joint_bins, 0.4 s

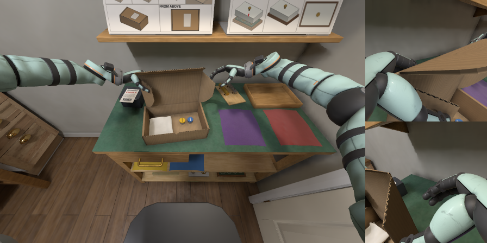R joints 87 54 -82 52 -32 70 144, 638 -157 220, -39 77 -50, 89 45 0, 61, tips 13 3 105, 18 77 106, 4 77 105. L joints 107 62 -118 78 13 46 131, 601 133 219, -30 -81 -50, -94 35 0, 48, tips 13 -6 105, 18 -67 105, 3 -67 105. Torso joints 220. Base. Head 0 43. Camera 156 0 536, 62 0 -79, 0 -100 0

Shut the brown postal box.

135 96 124 74 119 166 106 170 128 131 128 128 126 128 128 126 128 128 128 128 128 128 128 128 146 128 128 128 128 128 128 128 128 128 128 128 128 128 128 128
